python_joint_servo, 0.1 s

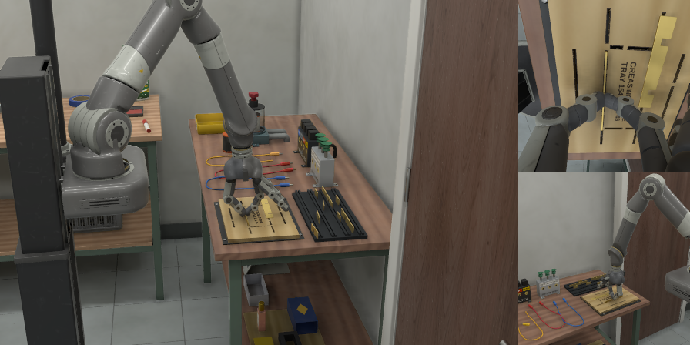R joints -40 39 -12 122 15 21 10, 454 218 24, 5 1 -100, 100 -5 5, 0, tips 0 -8 174, 30 118 163, 0 7 176, -30 119 162. Torso joints 805. Base. Camera 113 -1625 911, 19 91 -38, 98 -20 1
arm.servo_j([-0.701, 0.675, -0.206, 2.134, 0.258, 0.366, 0.169])
arm.gripper.move(0.000)
arm.move_thumb(0.000, -0.008, 0.174)
arm.move_index(0.030, 0.118, 0.163)
arm.move_middle(0.000, 0.007, 0.176)
arm.move_ring(-0.030, 0.119, 0.162)
torso.move(0.805)
base.move(0.000, 0.000, 0.000)

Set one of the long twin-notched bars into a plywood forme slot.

arm.servo_j([-0.711, 0.657, -0.217, 2.141, 0.246, 0.387, 0.170])
arm.move_thumb(0.000, -0.009, 0.174)
arm.move_index(0.030, 0.115, 0.164)
arm.move_middle(0.000, 0.008, 0.176)
arm.move_ring(-0.030, 0.118, 0.163)
torso.move(0.804)
